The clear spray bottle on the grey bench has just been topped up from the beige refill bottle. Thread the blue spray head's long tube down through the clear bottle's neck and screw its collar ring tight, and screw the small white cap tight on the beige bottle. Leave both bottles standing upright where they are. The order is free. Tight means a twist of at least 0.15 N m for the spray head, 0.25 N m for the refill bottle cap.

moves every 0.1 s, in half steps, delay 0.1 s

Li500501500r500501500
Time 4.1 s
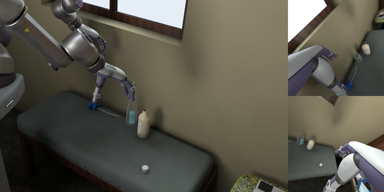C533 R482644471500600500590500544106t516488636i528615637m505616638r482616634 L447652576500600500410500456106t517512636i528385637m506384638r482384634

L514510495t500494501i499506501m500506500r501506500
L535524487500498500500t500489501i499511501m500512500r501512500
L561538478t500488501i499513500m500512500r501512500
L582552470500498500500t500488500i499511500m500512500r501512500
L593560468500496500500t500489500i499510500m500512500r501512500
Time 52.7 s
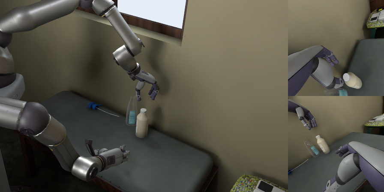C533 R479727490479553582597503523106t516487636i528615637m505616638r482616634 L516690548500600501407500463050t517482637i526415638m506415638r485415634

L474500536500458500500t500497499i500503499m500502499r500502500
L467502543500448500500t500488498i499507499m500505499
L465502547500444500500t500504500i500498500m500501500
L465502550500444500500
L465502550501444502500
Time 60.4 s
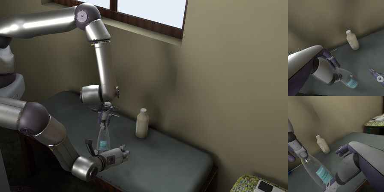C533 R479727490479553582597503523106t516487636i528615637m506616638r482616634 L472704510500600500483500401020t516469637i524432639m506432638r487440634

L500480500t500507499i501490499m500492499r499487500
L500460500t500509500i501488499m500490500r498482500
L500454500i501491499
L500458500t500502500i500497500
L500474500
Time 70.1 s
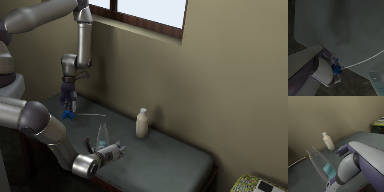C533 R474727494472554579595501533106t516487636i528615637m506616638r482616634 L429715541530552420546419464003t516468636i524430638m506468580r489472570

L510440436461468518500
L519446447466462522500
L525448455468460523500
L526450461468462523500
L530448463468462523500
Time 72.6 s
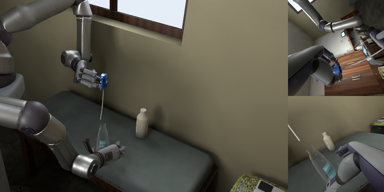C533 R474727495472554579595501533106t516487636i528615637m505616638r482616634 L469655514594513469527526593004t517469636i524430638m505468579r489472570

R490516537 L502522503502500496500
R487520547 L502528503502500496500
R485522550499500498500 L501530502
R483522552 L499530498
R483520552 L499532496
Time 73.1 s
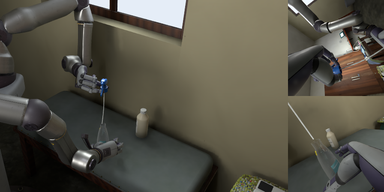C533 R471731506472555579594500533106t516487636i528615637m506616638r482616634 L469662514595511469528523593004t517469637i524430638m505468579r489472570

R482518547 L499536491
R485516538 L497542490
R491512526 L497548490
R497504512 L499550491
L499550491
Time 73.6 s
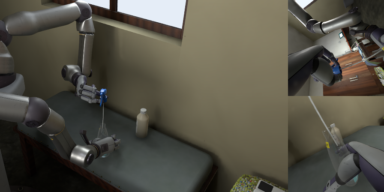C533 R467736516472555579594500533106t516487636i528615637m506616638r482616634 L469672512595511469528523593004t517469637i524430638m505468579r489472570

R500500500 L499550491
L500550493
L499550496
L499550496t503483495
L499550498
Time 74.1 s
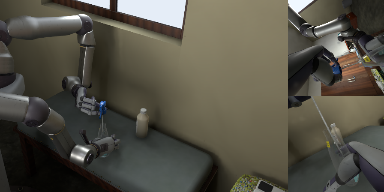C533 R467736516473555579594500533106t516487636i528615637m506616638r482616634 L468687510595511469528523593004t517469637i524430638m505468579r489472570

L499550498
L499540498
L500526497
L500512500
hold
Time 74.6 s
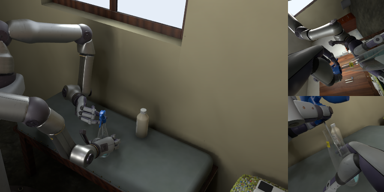C533 R467736516473555579594500533106t516487636i528615637m505616638r482616634 L468698510595511469528523593004t517469636i524430638m505468579r489472570

L500500500
hold
Rt502506502i500503499
Rt503515502i500498501
Rt504528503i498483504
Rt504537502
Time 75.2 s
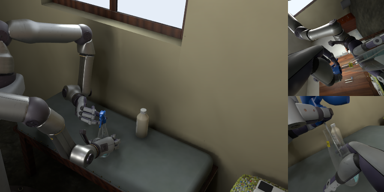C533 R467736516473555579594500533106t517490637i529616637m505616638r482616634 L468698510595511469528523593004t517469636i524430638m506468579r489472570

Rt504535499i498482503
Ri498482501
Rt502516497i498482501
Rt501513496i498482499
Rt501514496i498482498
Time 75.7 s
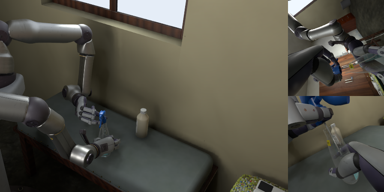C533 R467736516473555579594500533051t523535638i526588642m505616638r482616634 L468698510595511469528523593003t516469636i524430638m505468579r489472570

Rt500514496i498482498
Rt500514496i498483497
Ri498483496
Ri498483496
hold
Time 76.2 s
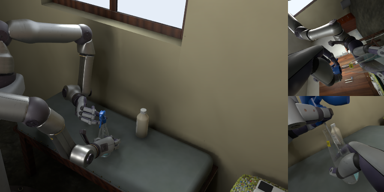C533 R467736516473555579594500533041t522538636i524574640m506616638r482616634 L468698510595511469528523593003t516469636i524430638m506468579r489472570

L501502502
L502504503
L502506503
L502508503
L502510503
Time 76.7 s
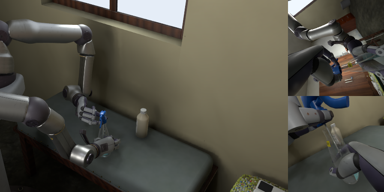C533 R467736516473555579594500533039t522538636i524571639m505616638r482616634 L469699510595511469528523593003t516469636i524430638m506468579r489472570

L501512502
L502512499
L502510499
L500510500
L500498500
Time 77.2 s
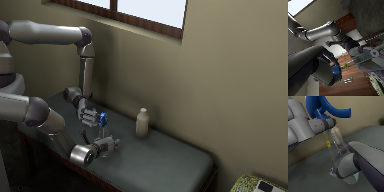C533 R467736516472555579594500533039t522538636i524571639m505616638r482616634 L469701511595511469528523593003t515468636i524430638m505468579r489472570

hold
hold
hold
hold
hold
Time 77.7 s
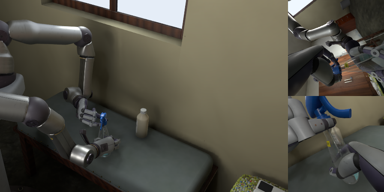C533 R467736516472555579594500533039t522538636i524571639m506616638r482616634 L469701511595511469528523593003t516469636i524430638m506468579r489472570

Lt502491498i499509498
Lt499500500i500499500
Lt500501500
L500498500t500502500i500499500
Li500499500
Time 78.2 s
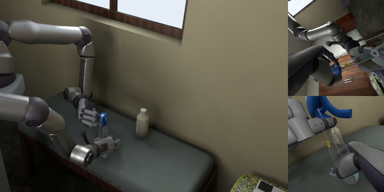C533 R467736516472555579594500533039t522538636i524571639m506616638r482616634 L469701511595511469528523593005t515469637i524428638m506468579r489472570

L498498501
L492498503t500501500
L482498506
L474498509
L468498511t501501500m500499507r500500506
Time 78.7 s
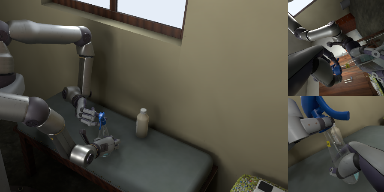C533 R467736516472555579594500533039t522538636i524571639m505616638r482616634 L468701511595511469528523593008t515471636i524426638m505468579r489472570

L464498511i500499500m500498510r500499510
L467498512m500498510r500498513
L474498509m500497510r500498510
L482498506m500497509r500498507
L490498503m500498508r500499504
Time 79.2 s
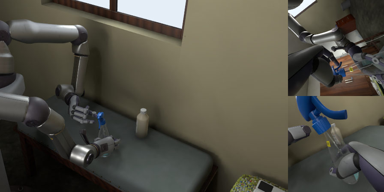C533 R467736516472555579594500533039t522538636i524571639m506616638r482616634 L459700514595511470527523593010t516472637i525426638m505466590r489471583

Lr500499503
hold
hold
Lt500502501i500497501m500499502
Lt500510502i501488502m500492511r500498506
Lt500523502i502478502m500475528r499487525
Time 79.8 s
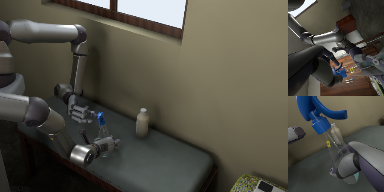C533 R467736516473555579594500533039t522538636i524571639m505616638r482616634 L457700514595511469528523593014t516474637i525424639m506463599r489469588

Lt500532500i503468500m500449536r497457543
Lt500530497i503471497m500432527r494425538
Lr494431520
Lm500469501r496457503
Lr498483498
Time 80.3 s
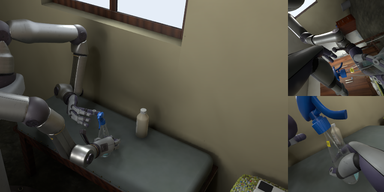C533 R467736516473555579594500533039t522538636i524571639m505616638r482616634 L457700514595511469528523593106t516511636i528386638m505391639r483394635

hold
L498484501498496504500t500495501i499506501m500507500r500505499
L491456501494490512500t500489501i499511501m500512500r501511500
L482424503491482521500t500486501i499513500m500512500r501511500
L475396503487476529500t500488500i499511500m500512500r501512500
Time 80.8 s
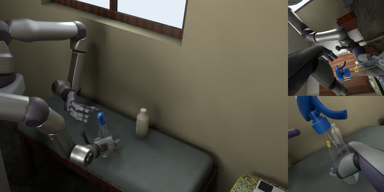C533 R467736516472555579594500533039t522538636i524571639m505616638r482616634 L456693515595517474521527594095t516504637i528393638m506393638r483393634

L478406496497486517500t500489500i499511500m500512500r501511500
L487444485519508492500t500488500i499512500m500512500r501511500
L492474479531526475500t500488500i499511500m500512500r501512500
L491484477534530468500t500489500i499511500m500512500r501512500
L491486477534530468500t500490500i499506500m500505500r501510500
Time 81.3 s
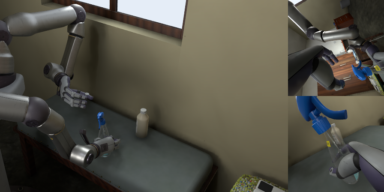C533 R467736516472555579594500533039t522538636i524571639m505616638r482616634 L452677512595521477520519596061t516488637i526410638m505410638r485409634

L492486479534530468500t500498500i499506500m500505500
L490486480533528467500t500498500i500504500m500503500
L487488482532528465500i500502500m500501500
L488490484532530465500t501492499i500505499m500503499
L488490484532530465500t500499500i500501500m500501500
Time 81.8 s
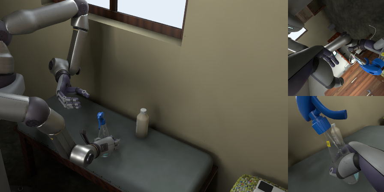C533 R467736516472555579594500533039t522538636i524571639m506616638r482616634 L448672505588500452546474585045t516480637i525419638m505418638r485418634

L487492485529530465500t500499500
L486492488527530466500
L487494489528530463500i500499500
L486494491526530464500
L486496491526532464500
